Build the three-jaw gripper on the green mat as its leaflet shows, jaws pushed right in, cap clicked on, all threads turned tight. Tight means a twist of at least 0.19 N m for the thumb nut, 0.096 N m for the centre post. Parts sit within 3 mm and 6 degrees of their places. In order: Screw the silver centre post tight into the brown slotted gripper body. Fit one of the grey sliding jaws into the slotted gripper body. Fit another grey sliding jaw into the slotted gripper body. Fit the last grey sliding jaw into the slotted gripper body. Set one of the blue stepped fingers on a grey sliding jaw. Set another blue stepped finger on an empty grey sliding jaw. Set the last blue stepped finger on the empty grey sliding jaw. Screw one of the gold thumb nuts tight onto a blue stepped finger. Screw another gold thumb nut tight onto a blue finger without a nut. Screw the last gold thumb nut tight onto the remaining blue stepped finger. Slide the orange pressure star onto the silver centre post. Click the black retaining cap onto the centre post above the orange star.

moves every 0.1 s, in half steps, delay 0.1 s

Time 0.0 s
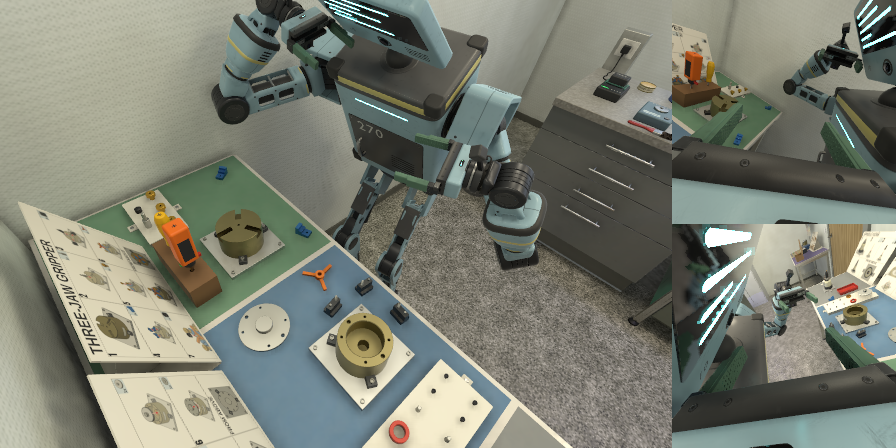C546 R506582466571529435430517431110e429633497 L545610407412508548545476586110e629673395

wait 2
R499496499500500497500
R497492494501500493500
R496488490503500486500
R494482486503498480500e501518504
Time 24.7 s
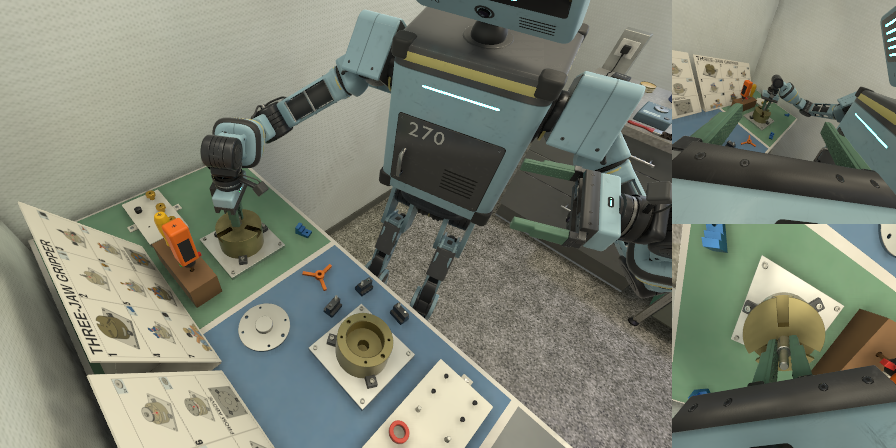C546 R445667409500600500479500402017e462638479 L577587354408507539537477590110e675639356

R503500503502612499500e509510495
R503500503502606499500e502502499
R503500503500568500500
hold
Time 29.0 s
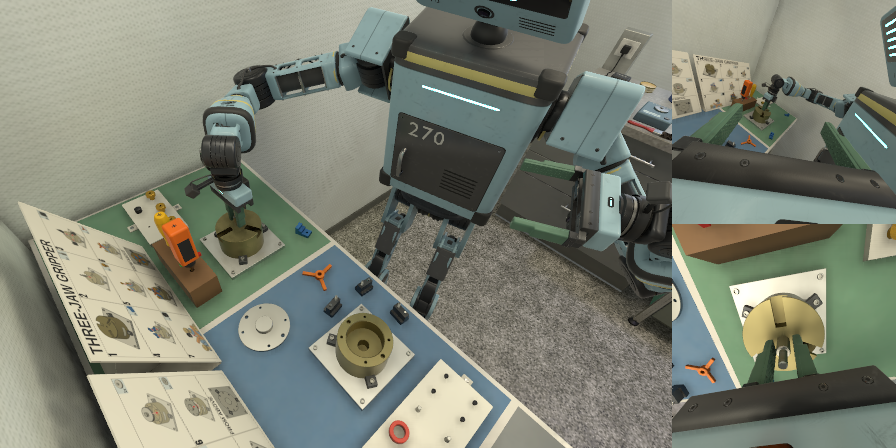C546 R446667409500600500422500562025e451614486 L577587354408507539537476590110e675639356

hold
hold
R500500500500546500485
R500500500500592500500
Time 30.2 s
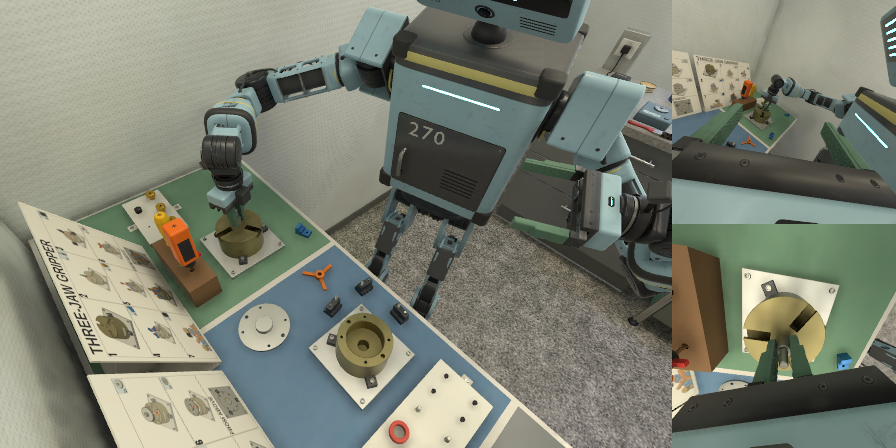C546 R446667409500600500552500586017e452617485 L577587354408507539537477590110e675639356

R498500501499612498500
R498500501500610500500
R498500501500610500500
R498500501500610500500
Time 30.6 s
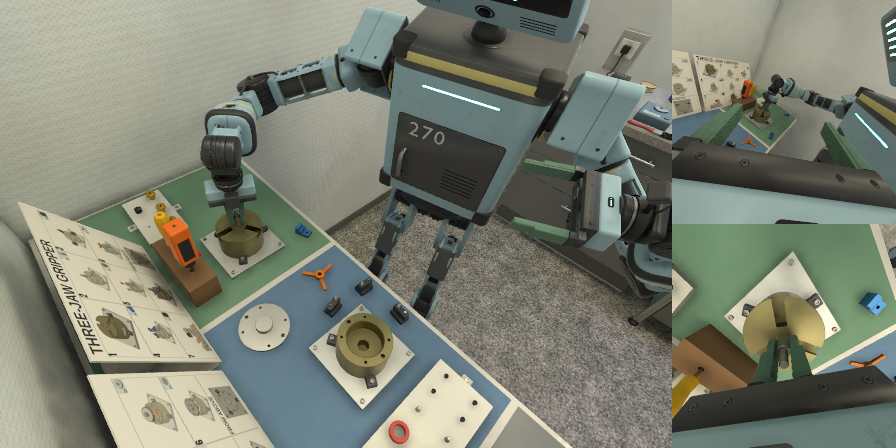C546 R446667409500600500599500510017e453620485 L577587354408507539537476590110e675639356

R500500503502610499500e502506499
R501500502500610500500
R501500502500610500500
R501500502500610497500
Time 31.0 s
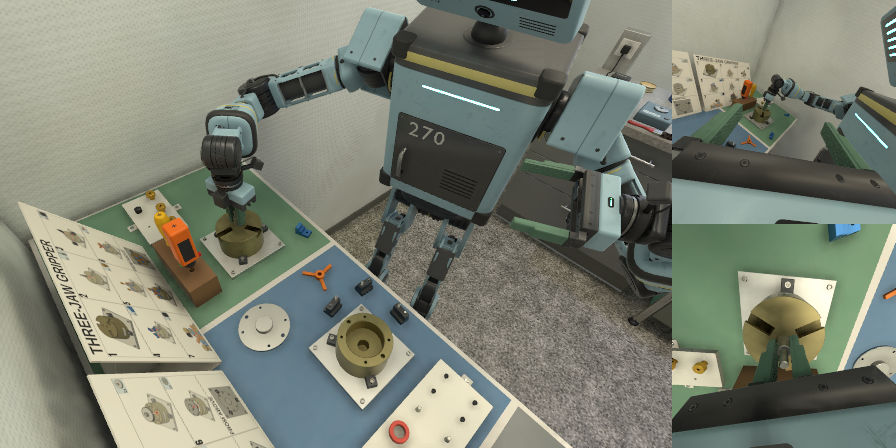C546 R446667409500600500582500442017e454621485 L577587354408507539537476590110e675639356

R501500502500610497500
R501500502499610498500
R501500502500610500500
R501500502500610497500e506510498
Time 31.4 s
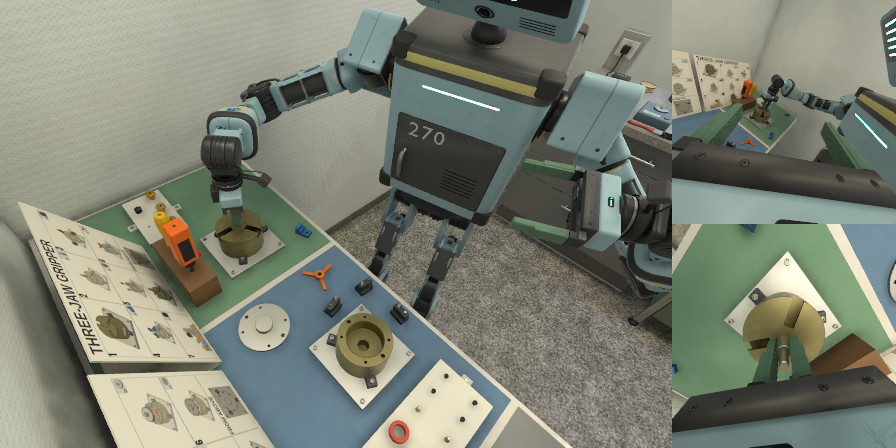C546 R446667409500600500514500401017e455625484 L577587354408507539537477590110e675639356

R501500502500610497500
R501500502502610499500
R501500502500610500500
R501500502500604500500
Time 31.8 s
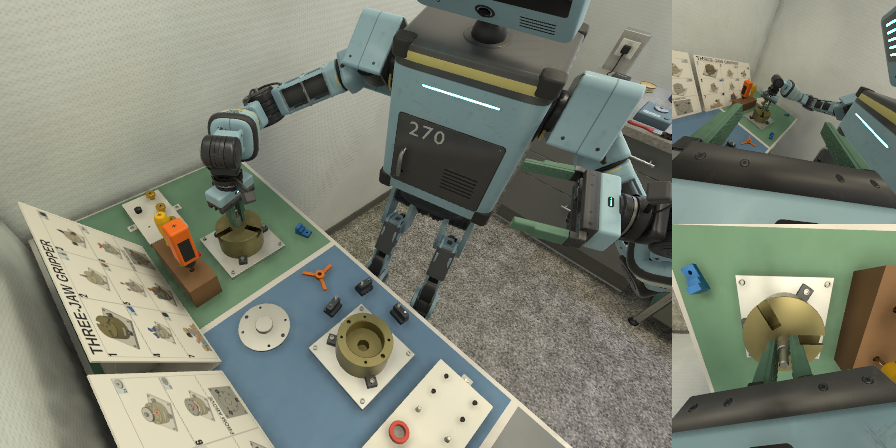C546 R446667409500600500437500422017e457628483 L577587354408507539537477590110e675639357

R501500502502566499500
R501500502500524500500
hold
hold
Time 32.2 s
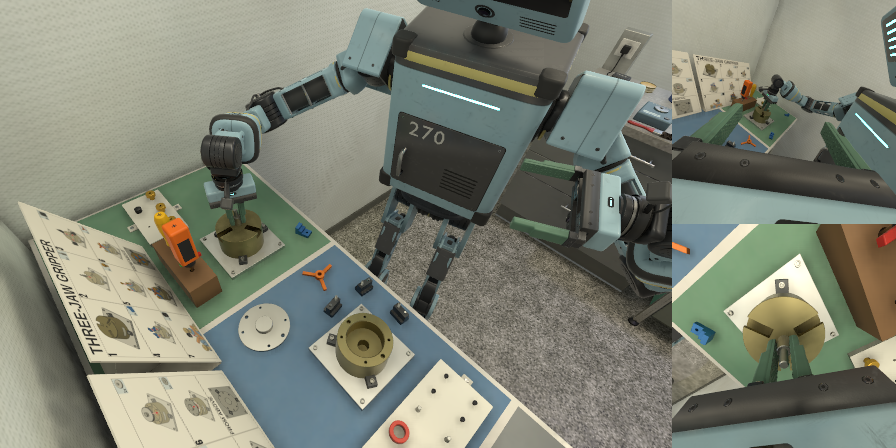C546 R446667409500600500408500461017e458631482 L577587354408507539537476590110e675639357

R501500502500452500510
R501500502500406500507
R500498500500390500500e485476507
R499500498500388500500
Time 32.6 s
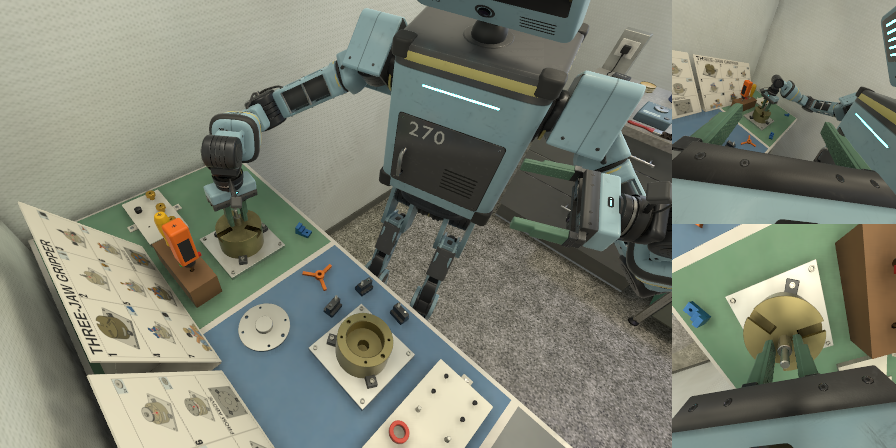C546 R446667409500600500425500434024e457629483 L577587354408507539537477590110e675639356

R499500498500388500500
R499498498499386498500
R500500500500386500500
R500500500498388501500
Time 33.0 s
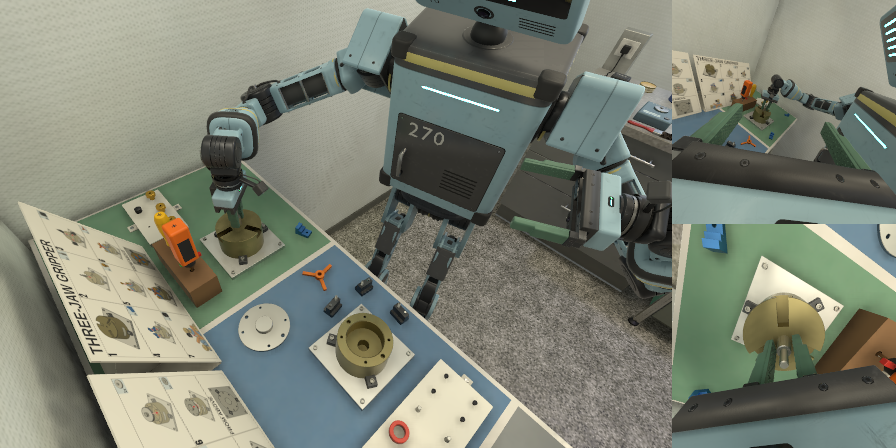C546 R446667409500600500499500400024e455625484 L577587354408507539537477590110e675639356

R500498500498388501500
R500500500500388500500
R500500500500388500500
R500500500500388500500
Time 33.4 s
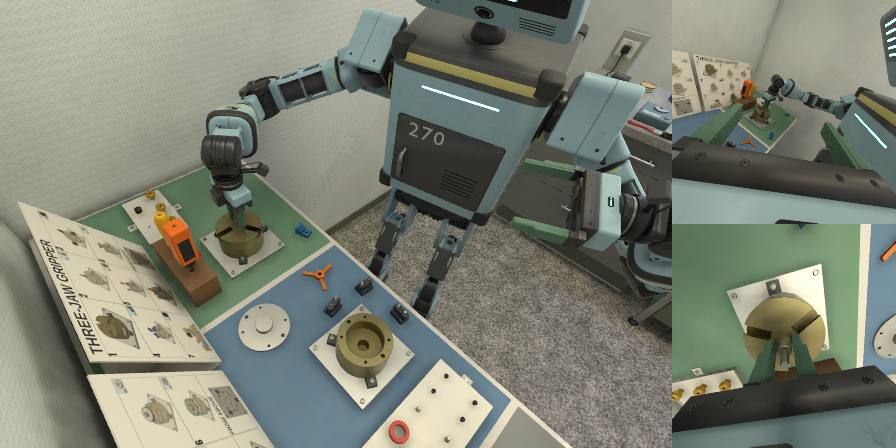C546 R446667409500600500574500432024e454622485 L577587354408507539537477590110e675639356

R500500500500386500500
R500500500500386500500
R500500500498388501500e495482504
R500500500498388501500
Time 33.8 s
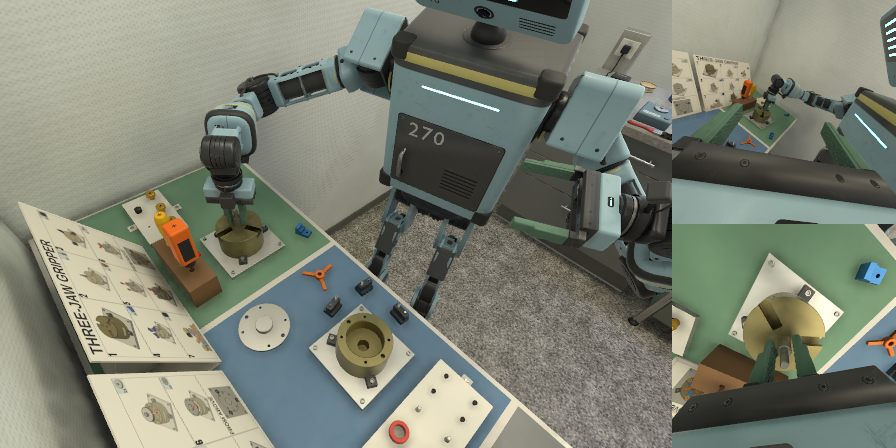C546 R446667409501600500600499510024e453620485 L577587354408507539537477590110e675639356

R498498501500388503500
R500502500501390502500
R499498498500388500500
R500500500500386500500
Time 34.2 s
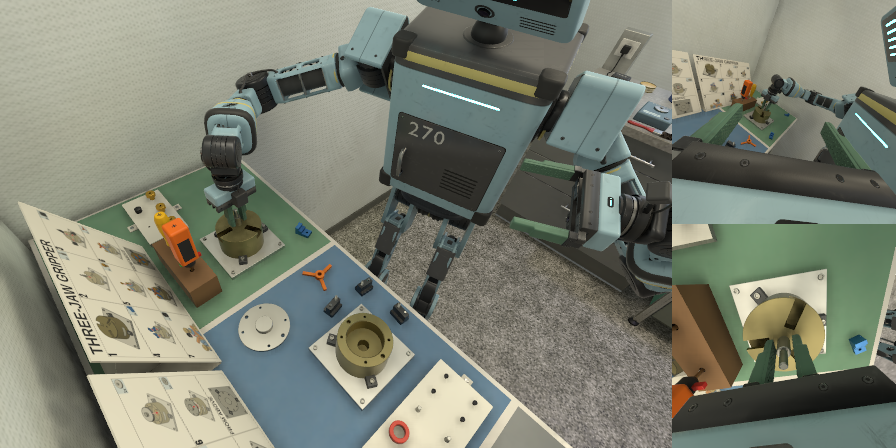C546 R446667409500600500551500586024e452617485 L577587354408507539537476590110e675639356

R500500500500388500500
R500500500500388500500
R500498500498388501500
R500500500498388501500
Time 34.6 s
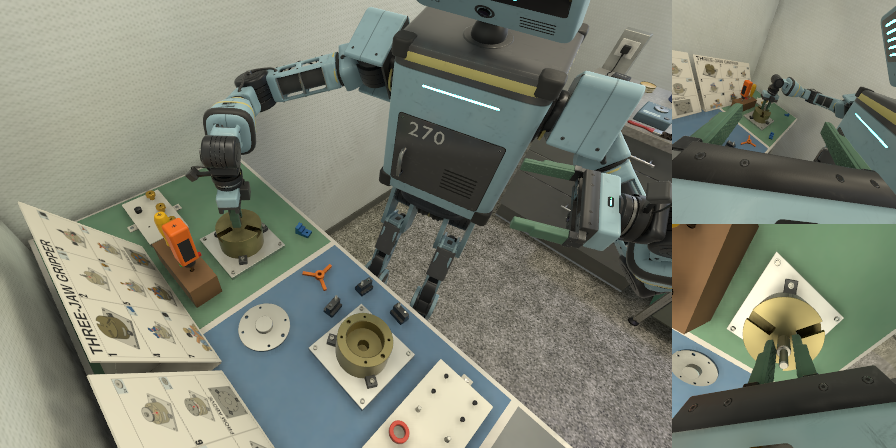C546 R446667409501600500471500596024e452615485 L577587354408507539537477590110e675639356

R500500500500388500500
R500500500500396500500
R500500500500434500500
R500500500500476500500
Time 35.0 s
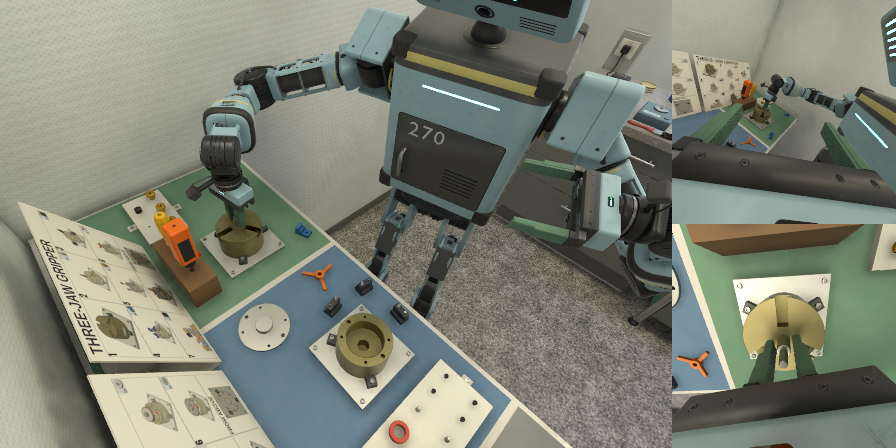C546 R446667409501600500416501554024e451614485 L577587354408507539537477590110e675639356

hold
hold
R500500500500546500486e498496501
R500500500500592500500
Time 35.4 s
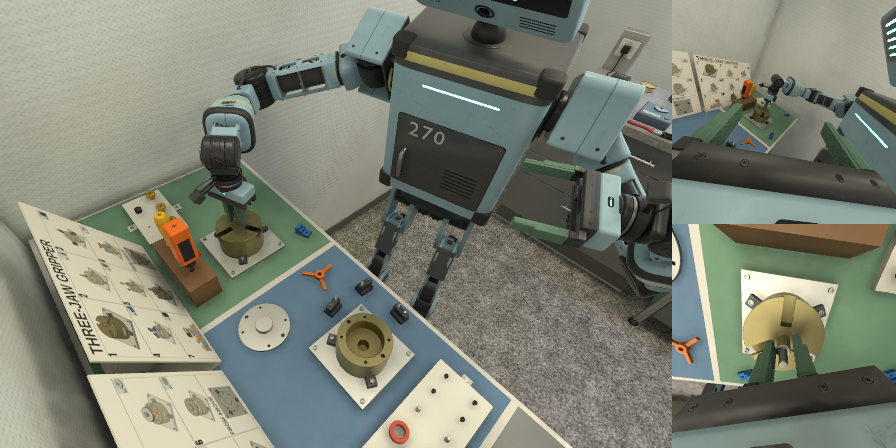C546 R446667409501600500412501547024e451614485 L577587354408507539537477590110e675639356

R500500500500612500500
R498500501500614500500
R498500501500614500500
R498500501500612500493
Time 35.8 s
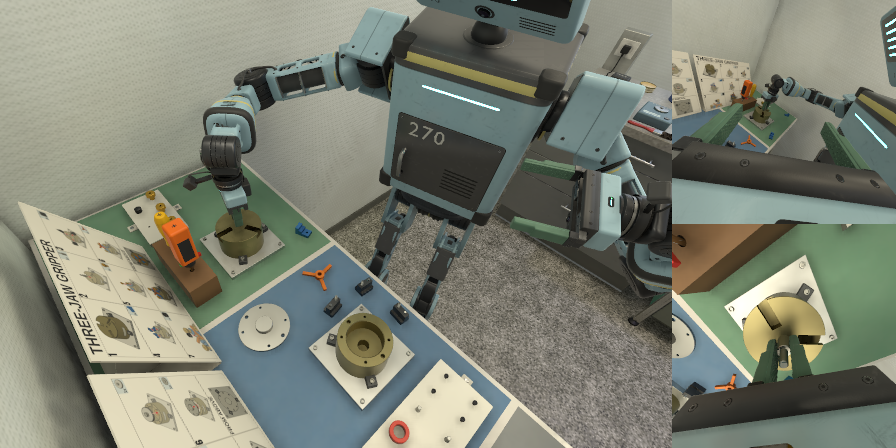C546 R446667409500600500464500593017e452615485 L577587354408507539537477590110e675639356

R498500501500612500500
R498500501500612500500
R498500501500612500500e502504499
R498500501500614497500
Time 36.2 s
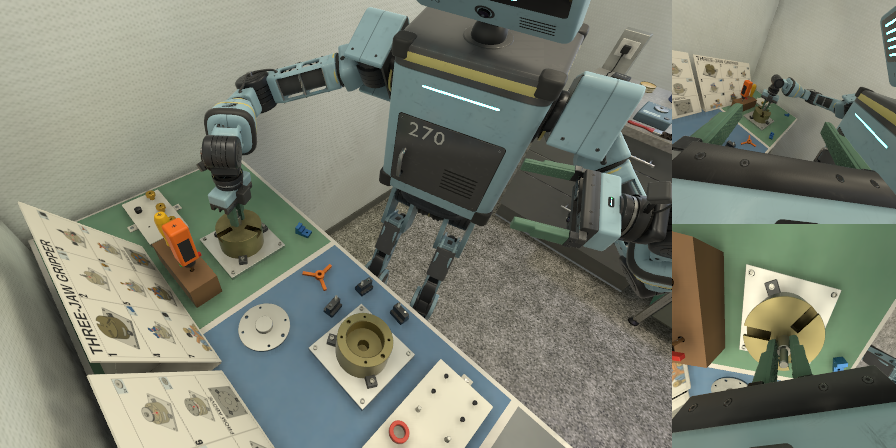C546 R446667409500600500545500589017e452617485 L577587354408507539537477590110e675639356

R498500501499614498500
R498500501500612500500
R498500501502612499500
R498500501500612500500
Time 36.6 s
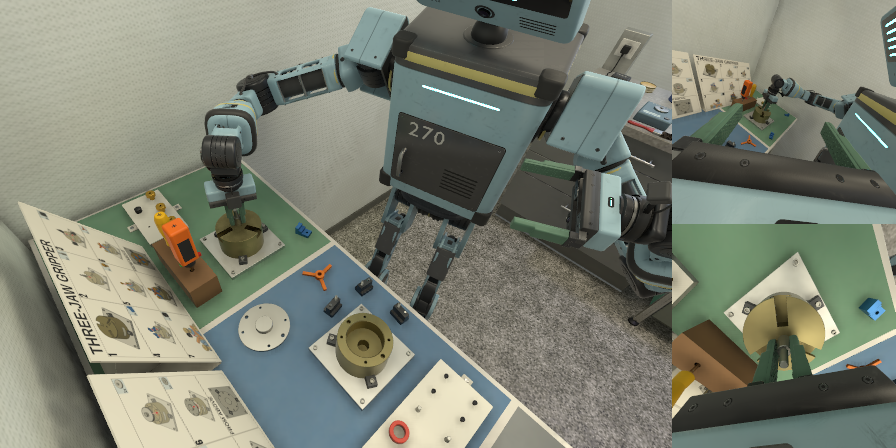C546 R446667409500600500599500516017e453620485 L577587354408507539537477590110e675639356

R500500503500614500500
R500500503502614499500e503506500
R501500502500612497500
R501500502499612498500
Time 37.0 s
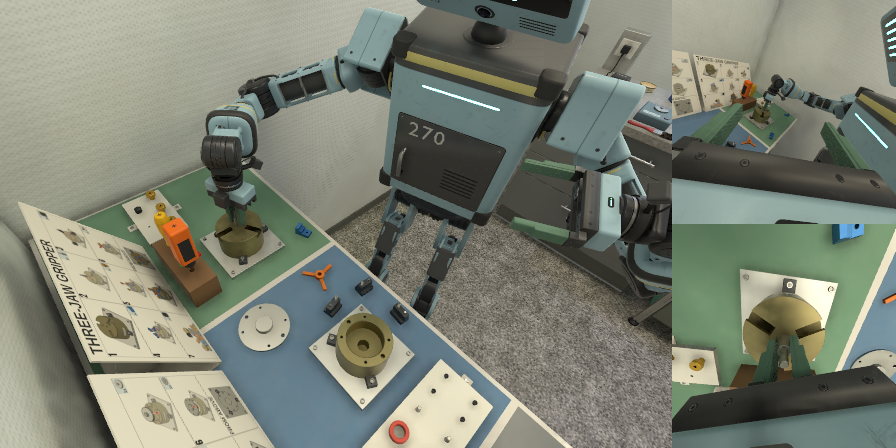C546 R446667409500600500584500446017e454621485 L577587354408507539537477590110e675639356

R501500502500612500500
R501500502500612497500
R501500502500612497500
R501500502500612500500
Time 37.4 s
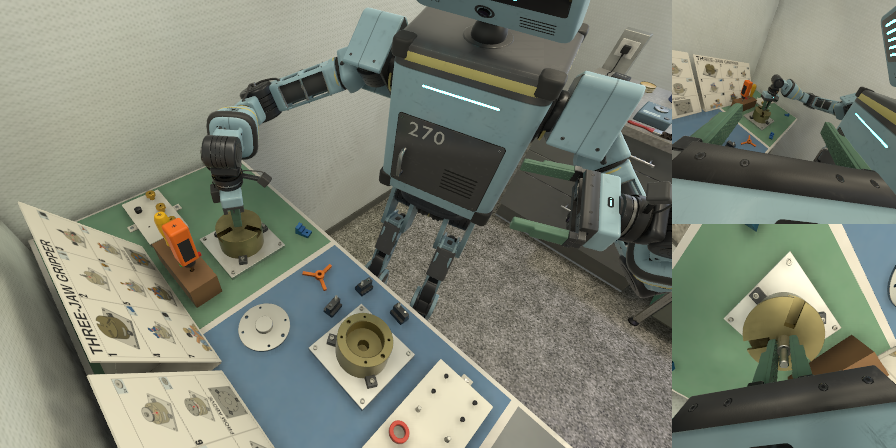C546 R446667409500600500516500401017e455624484 L577587354408507539537476590110e675639356

R501500502500612500500e504510499
R501500502502614499500
R501500502502612499500
R501500502499604498500
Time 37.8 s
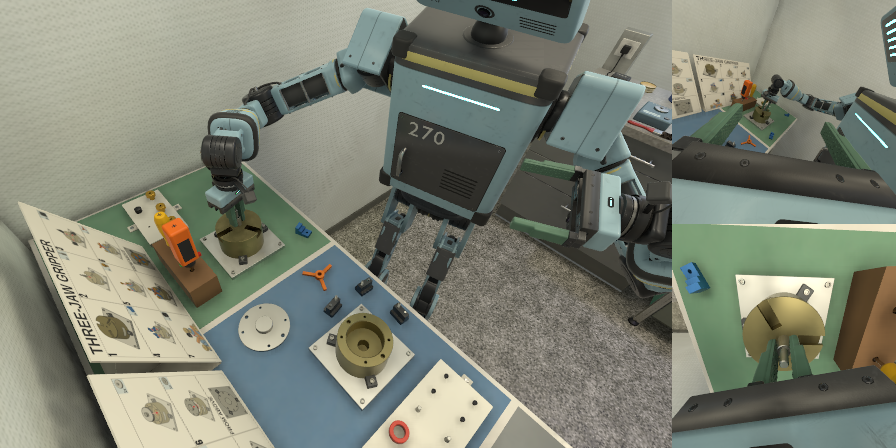C546 R446667409500600500438500422017e456627483 L577587354408507539537476590110e675639356

R501500502499566498500
R501500502500524500500
hold
hold
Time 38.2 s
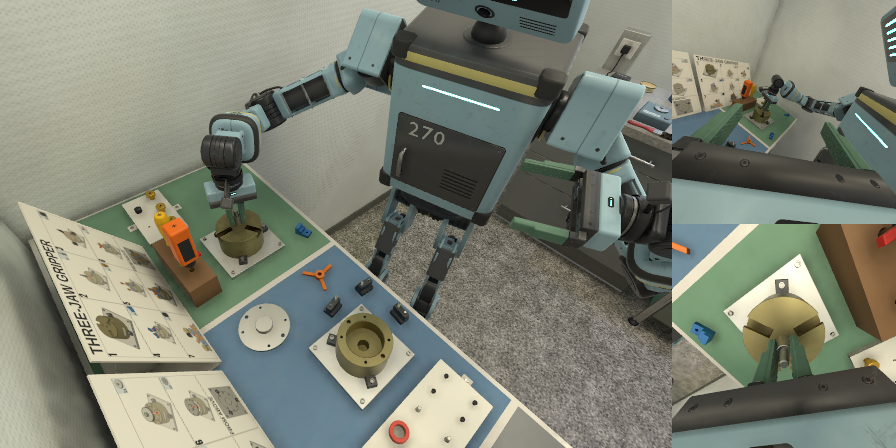C546 R446667409500600500408500462017e458630483 L577587354408507539537477590110e675639356

R501500502500452500510
R501500502500406500507
R501500502500386500500
R501500502500384500500
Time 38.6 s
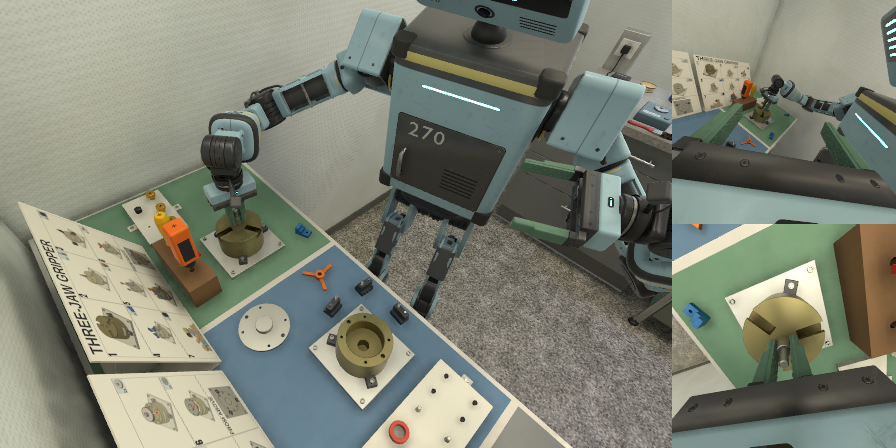C546 R446667409500600500425500434017e457629483 L577587354408507539537476590110e675639356

R501500502500384500500
R501500502500386500500
R500498500498386501500e491478505
R499498498498386501500
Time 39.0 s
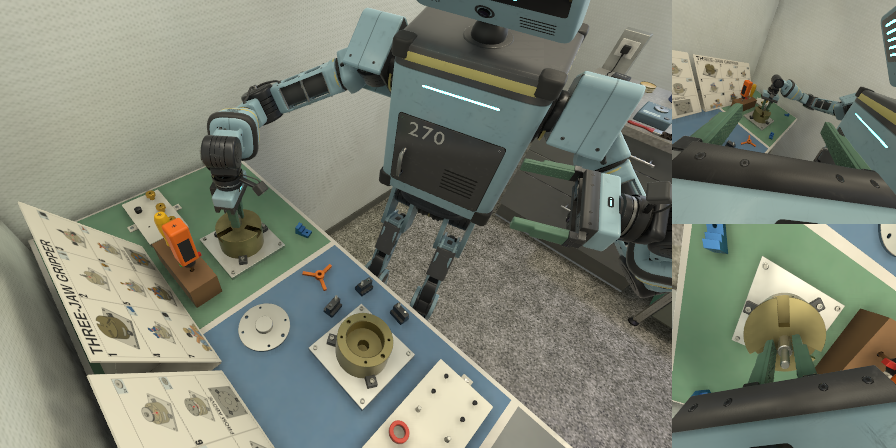C546 R446667409501600500499500400024e455625484 L577587354408507539537476590110e675639356

R499500498500386500500
R500502500500388500500
R500500500498388501500
R498498501498386501500
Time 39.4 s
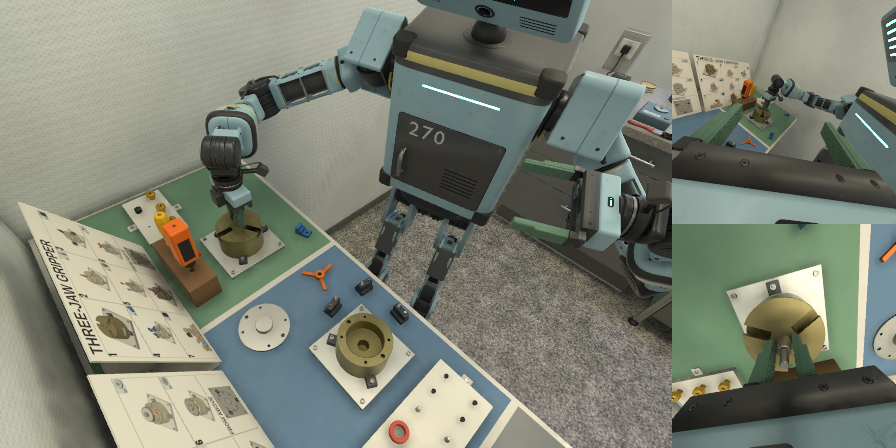C546 R446667409501600500574500432024e454622485 L577587354408507539537476590110e675639356

R500500500501388502500
R500500500501388502500
R500500500500388500500
R500500500500388500500
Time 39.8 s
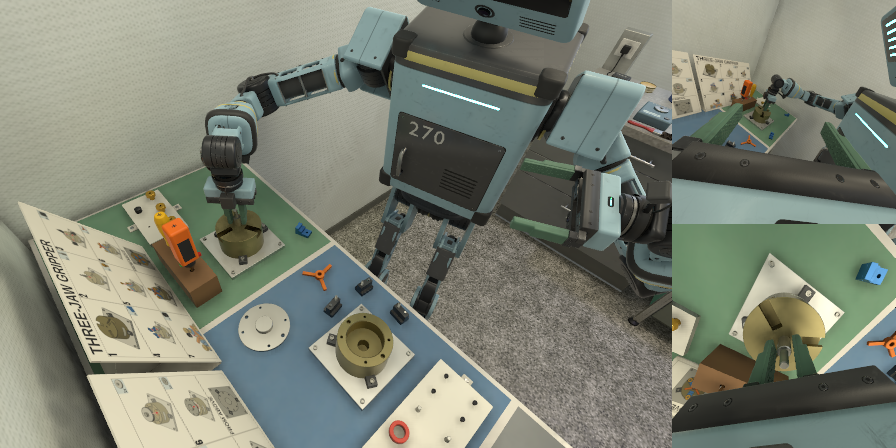C546 R446667409500600500598500521024e453619485 L577587354408507539537476590110e675639356

R500500500500388500500
R499498498498388501500
R500500500498388501500
R500500500500388500500e494484502
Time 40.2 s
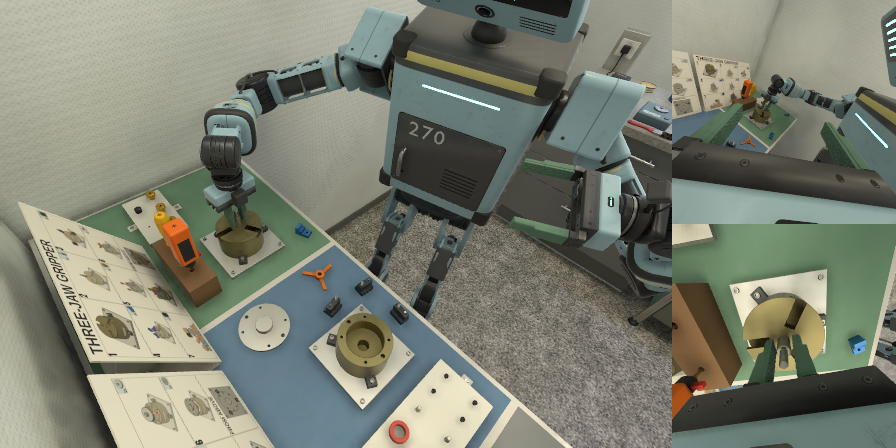C546 R446667409500600500560500580024e453618485 L577587354408507539537477590110e675639356

R500500500501388502500
R499498498498388501500
R500500500500388500500
R498500501500388500500
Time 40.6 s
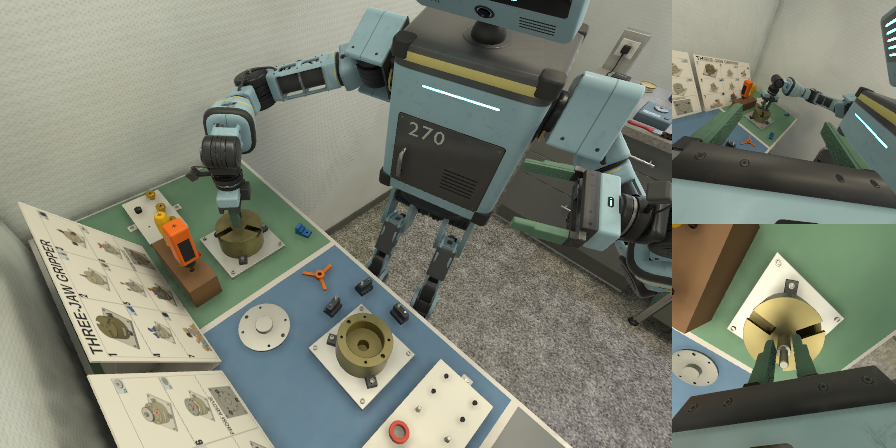C546 R446667409500600500470500596024e452615485 L577587354408507539537477590110e675639356

R500500500500386500500
R500500500498394501500
R500500500498434501500
R500500500500476500500
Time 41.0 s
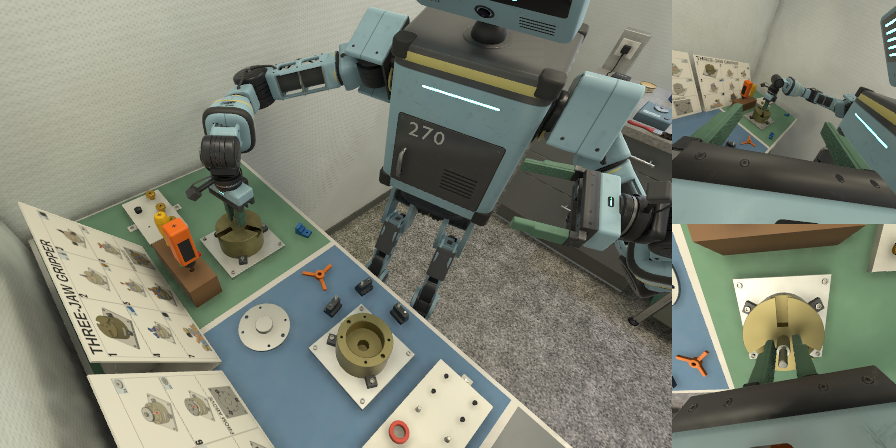C546 R446667409501600500415501553024e451614485 L577587354408507539537477590110e675639356

hold
hold
R500500500500548500486
R500500500500594500500
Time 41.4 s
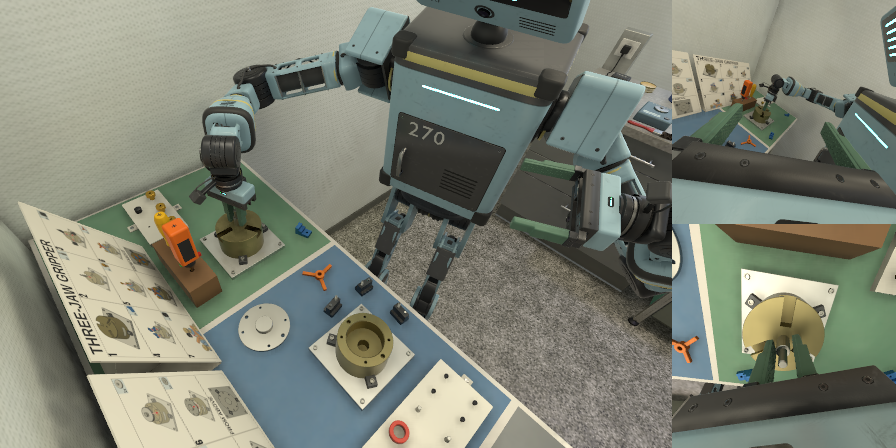C546 R446667409501600500411501546024e451614485 L577587354408507539537477590110e675639356

R500500500500612500500
R498500501500612500500
R498500501500612500500e500502500
R498500501502612499493
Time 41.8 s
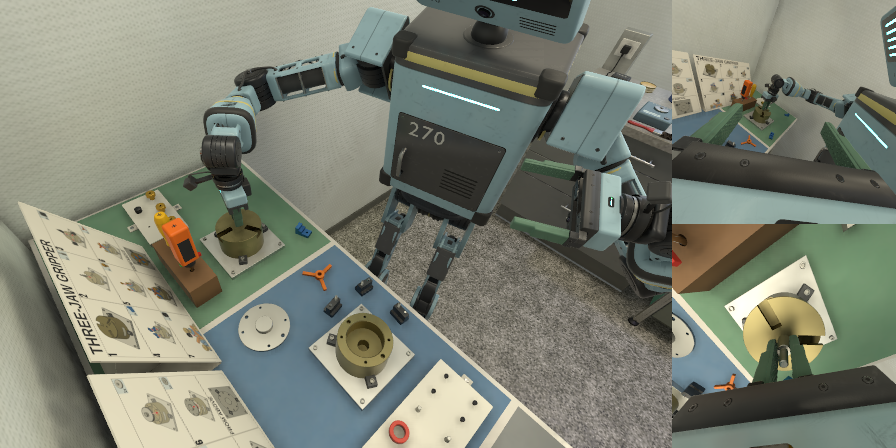C546 R446667409500600500463500593017e452616485 L577587354408507539537476590110e675639356

R498500501502614499500
R498500501500614500500
R498500501500612500500
R498500501499612498500
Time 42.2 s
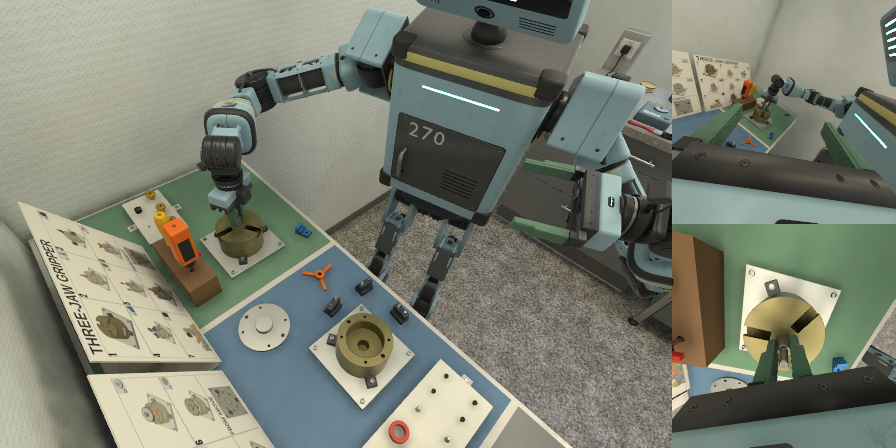C546 R446667409500600500553500585017e452618485 L577587354408507539537477590110e675639356

R498500501499614498500
R498500501500612500500e502504499
R498500501500614500500
R498500501499614498500
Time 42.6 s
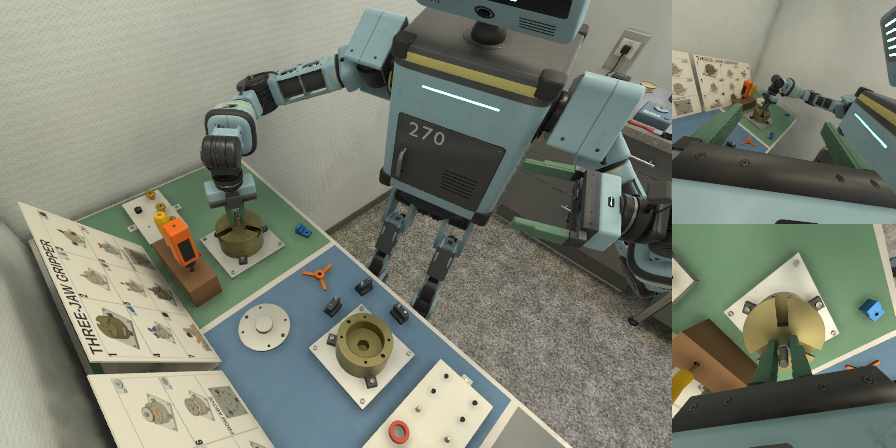C546 R446667409500600500596500527017e453619485 L577587354408507539537477590110e675639356

R498500501502612499500
R500500503502612499500
R501500502499614498500
R501500502499614498500
